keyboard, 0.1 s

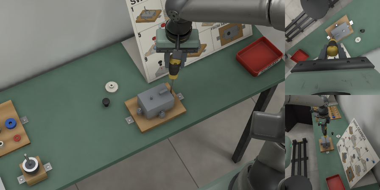R 104 1110 753, 0 100 -7, -100 0 -1, 31. Camera 1331, 1 86 50, 100 -1 0

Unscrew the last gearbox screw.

> f1 e12 x6
